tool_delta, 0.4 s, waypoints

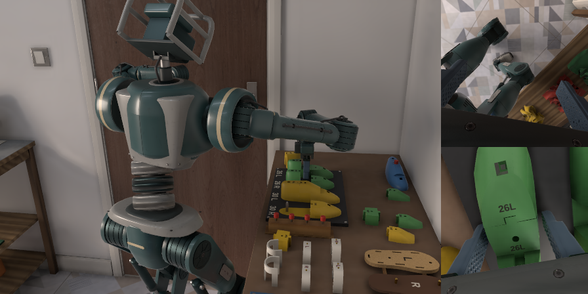R 295 690 1502, -1 100 -1, -18 -1 -98, 65. L -159 514 1513, 1 100 0, 97 -1 24, 110. Base. Camera 716, -1 36 93, 100 4 0

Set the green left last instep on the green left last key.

R503502426 B500500500
